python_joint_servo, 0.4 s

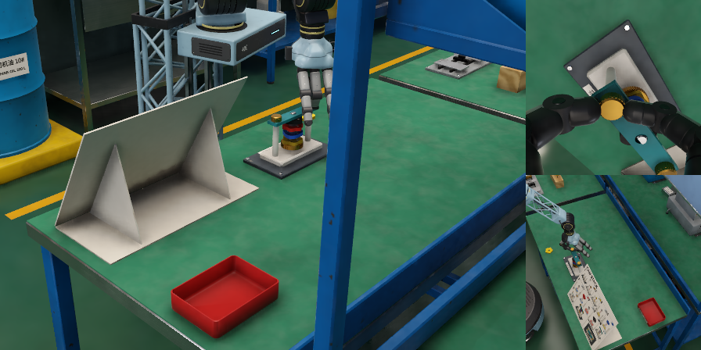R joints 42 24 6 114 -3 41 18, 530 -359 976, 2 -1 -100, 61 -79 2, 19, tips 0 -24 157, 30 118 163, 0 19 158, -30 116 164. Torso joints 484. Base. Camera 1174 -1846 1640, -41 78 -47, 88 47 2
arm.servo_j([0.736, 0.417, 0.101, 1.985, -0.059, 0.716, 0.310])
arm.gripper.move(0.019)
arm.move_thumb(0.000, -0.024, 0.157)
arm.move_index(0.030, 0.118, 0.163)
arm.move_middle(0.000, 0.019, 0.158)
arm.move_ring(-0.030, 0.116, 0.164)
torso.move(0.484)
base.move(0.000, 0.000, 0.000)

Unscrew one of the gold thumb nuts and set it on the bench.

arm.servo_j([0.906, 0.438, 0.302, 1.974, -0.163, 0.734, -0.348])
arm.gripper.move(0.004)
arm.move_thumb(0.000, -0.015, 0.154)
arm.move_index(0.030, 0.105, 0.171)
arm.move_middle(0.000, 0.007, 0.153)
arm.move_ring(-0.030, 0.103, 0.173)
